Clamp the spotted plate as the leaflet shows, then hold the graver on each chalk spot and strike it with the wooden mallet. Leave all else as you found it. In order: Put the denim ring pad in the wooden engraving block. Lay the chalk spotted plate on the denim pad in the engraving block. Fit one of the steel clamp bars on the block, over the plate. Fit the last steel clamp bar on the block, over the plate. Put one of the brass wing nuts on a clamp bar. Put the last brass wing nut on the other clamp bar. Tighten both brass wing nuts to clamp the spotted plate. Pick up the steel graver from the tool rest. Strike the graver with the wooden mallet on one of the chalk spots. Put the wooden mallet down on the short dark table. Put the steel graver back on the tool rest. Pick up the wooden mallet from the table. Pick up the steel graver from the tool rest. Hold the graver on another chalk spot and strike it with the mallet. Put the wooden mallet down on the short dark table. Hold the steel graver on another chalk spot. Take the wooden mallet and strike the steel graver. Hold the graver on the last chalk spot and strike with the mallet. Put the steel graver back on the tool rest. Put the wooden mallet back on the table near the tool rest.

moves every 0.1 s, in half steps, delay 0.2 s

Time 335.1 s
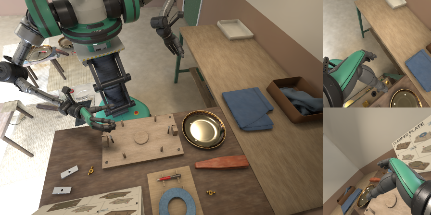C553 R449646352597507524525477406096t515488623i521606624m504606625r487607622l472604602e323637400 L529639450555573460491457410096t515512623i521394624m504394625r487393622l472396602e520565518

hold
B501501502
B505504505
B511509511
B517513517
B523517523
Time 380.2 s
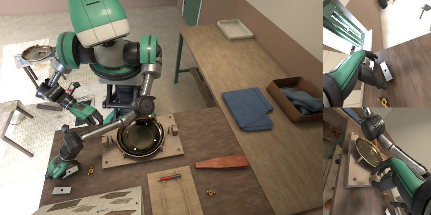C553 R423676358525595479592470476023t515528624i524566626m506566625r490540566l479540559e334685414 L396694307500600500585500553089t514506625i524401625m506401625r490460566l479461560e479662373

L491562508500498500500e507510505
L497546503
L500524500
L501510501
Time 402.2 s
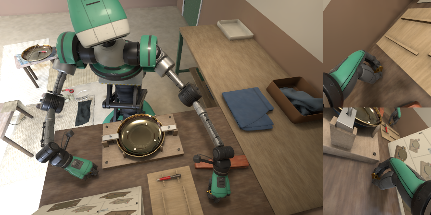C553 R420703309500600499597500478009t515535625i524558625m506560626r490540561l479540555e360673384 L558705289500600500503500600009t516467624i524444625m506442625r490460562l479461556e539660393

R500398500t502519493i498490496r500501497l500500498 L500420503
R501400501 L501438501t501483494r500499497l500499498
R501402501 L499450499
R500408500r499501499l500501499 L499454499
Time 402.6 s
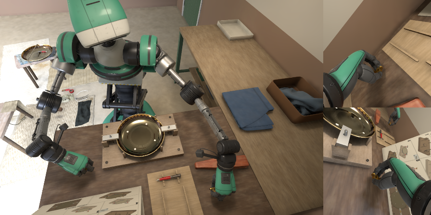C553 R420687309500600499597500478009t515535625i524558625m506560626r491540558l479540553e360667381 L559690289500600500502500600009t516467624i524444625m505442625r490460559l479461553e540656393

R500440500 L499470501
R501476501 Lr499499499l500499499
Rr500502499l500501499
R500500500
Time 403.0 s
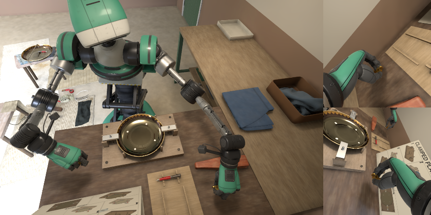C553 R420670309500600499597500478009t515535625i524558625m506560626r490541557l479541552e361659377 L558681289500600500503500600009t515467624i524444625m505442625r490459557l479460552e540652391

Lr500498499
hold
B498503505
B492510518
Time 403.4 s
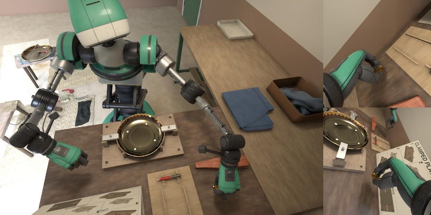C553 R420669309500600499597500478009t515535625i524558625m506560626r490543556l478542551e361659377 L558681289500600500503500600009t515467624i524444625m505442625r490458556l478459551e540652391

B483520535
B475528550
B471533558
B471532558
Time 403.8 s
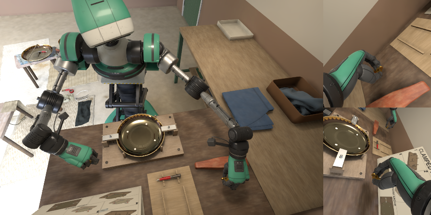C553 R434670312501600500599499484009t515535625i524558625m506560626r490543556l478542551e369659377 L574681301501600501496499600009t515467624i524444625m505442625r490457556l478459551e547652399

B476526548
B485516531
hold
hold
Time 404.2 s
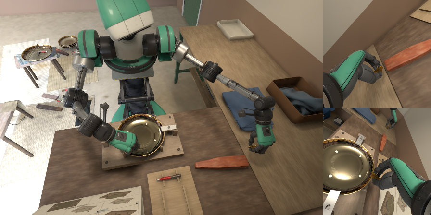C553 R471669327499600499600501499009t515535625i524558625m506560626r490543556l478542551e396659379 L611681336500600500481500598009t515467624i524444625m505442625r490457556l478459551e569652429

hold
hold
hold
hold
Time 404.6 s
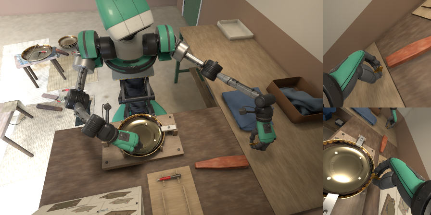C553 R471670326500600499600500500009t515535625i524558625m506560626r490543556l478542551e399659379 L611681336500600500480500598009t515467624i524444625m505442625r490457556l478459551e571652433

hold
hold
hold
hold
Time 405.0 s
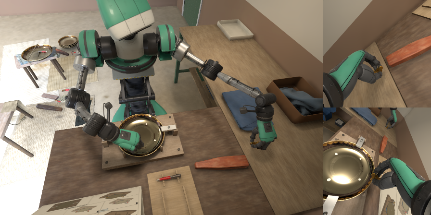C553 R472670327500600499600500500009t515535625i524558625m506560626r490543556l478542551e399659379 L612681337500600500480500598009t515467624i524444625m505442625r490457556l478459551e571652433

R496464504501510504500 L451494512500508500500
R490434507501524510500 L400488522500518500500
R485432511501538513500 L371484529500534500500
R478460515501546516500 L370480530500546500500
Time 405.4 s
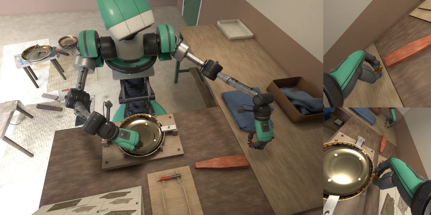C553 R471666327498600500600502495009t515535625i524558625m506560626r490543556l478542551e399658379 L605681338500600500484500599009t515467624i524444625m505442625r490457556l478459551e571653435

R475484515502552514500 L371480529500558500500
R473496514501554513500 L373480528499564501500
R472506517498554510500 L374478529499568501500
R469510520497554508500 L374478529500572503500
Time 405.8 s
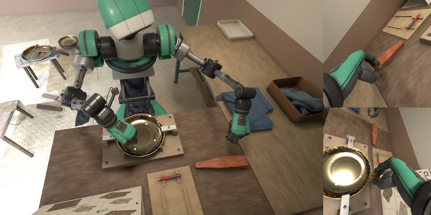C553 R467658330489599503592511463009t515535625i524558625m506560626r490543556l478542551e397655378 L580677344501600499517501599009t515467624i524444625m505442625r490457556l478459551e574659445

R467516520496554504500 L376478528501574501500t500483495i498510497
R464520520494554503500 L379482525500574500500e486504470
R461526523493554498500 L380484524499574501500e482504462
R458530525492554497500 L380486526500574503500
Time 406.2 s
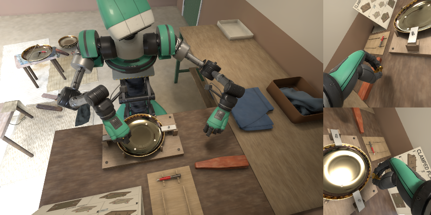C553 R460661333486599505571514431009t515535625i524558625m506560626r490543556l478542551e391658380 L555673350500600498562501579009t515467624i524444625m505442625r490457556l478459551e573661443

R454534529489554494500 L377492526500574503500
R449536531489552491500 L376500528500572503500
R438536536489544488500 L374514526500556503500
R435534538492532491500 L386524524500538500500t503482493
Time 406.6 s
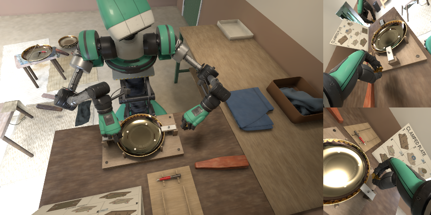C553 R452667339492600503541506409009t515535625i524558625m506560626r490543556l478542551e382665385 L530671355498600498592502538009t514467624i524445625m505442625r490457556l478459551e568662435

R455522528496518496500 L426522517500520500500
hold
hold
R503498500
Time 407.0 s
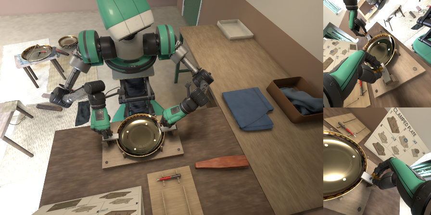C553 R441673345498600499522499402009t515535625i524558625m506560626r490543556l478542551e370672393 L511675359498600498599502515008t514467624i524445626m505442625r490457556l478459551e562666429

L500498500
hold
R500504500 L499502501503500503500
R501514499499500499500 L500510500505500506500
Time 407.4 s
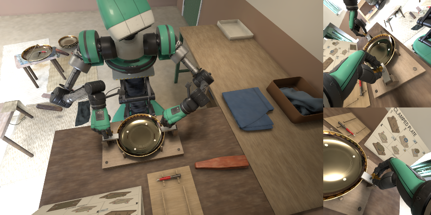C553 R441673345497600499522500402009t515535625i524558625m506560626r490543556l478542551e370672393 L512675359497600498599503515008t514467624i524445626m505442625r490457556l478459551e562667429

R500518497 L501514499507500507500
R499516499 L500514500
R499512501 L499512501
R500510503 L499510501
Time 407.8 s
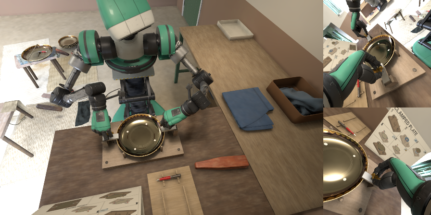C553 R441676344498600499522499402009t515535625i524558625m506560626r490543556l478542551e369673394 L511677359494600502599506515008t514467624i524445626m505442625r490457556l478459551e561668429

R499508501 L500508500
L500506500
Lt503483495i497510496
Rt500516495i498491497m500491497
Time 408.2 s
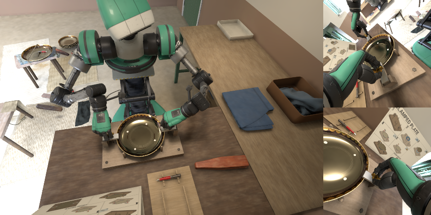C553 R441678344498600499522499402009t515535625i524558625m506560626r490543556l478542551e369674395 L511679359493600502599506515008t514467624i524445626m505442625r490457556l478459551e561668430

Rt500513496i498492497m500492497
R500502500499500501500t500514495 L500502500
R501510501496500504500t501517495i498491497m500491496 L500510500501500501500
R501512501496518504500t501519493i498490496m500490495 L500512500501516501500
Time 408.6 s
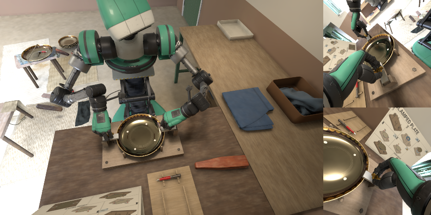C553 R441678344498600499522499402009t514535625i524558625m506560626r490543556l478542551e368674396 L511679359493600502599506515009t515468624i523445626m505442625r490457556l478459551e561669430

R500508500499548501500t502516495i498492497m500491496e533500483 L500506500501548501500
R500500500500566500500t502517494i498490496m499490495e544488471 L500500500500568500500e482460451
R501500501501566501500t503518494e515432451 L500502500501568499500e490446454
R501500501501560501500t504519493m499489495e488374440 L501500501500560500500e494442462
